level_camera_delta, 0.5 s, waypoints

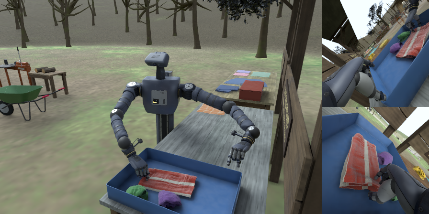R -116 783 998, 10 99 -10, 73 -14 -67, 26, tips 15 18 125, 15 75 125, 6 43 74, -10 41 66, -22 39 60. L 370 675 950, -28 86 -43, 70 49 53, 62, tips 15 6 124, 15 -99 125, 6 -43 74, -10 -40 66, -22 -39 59. Base. Camera 1616, -1 34 94, 100 2 0

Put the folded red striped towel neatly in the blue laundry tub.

R476410483494513494499t500499500i500500500m500500500r500500500l500500499 L500500500500500500499t500500500i500501500m500500500l500500500 B500500500
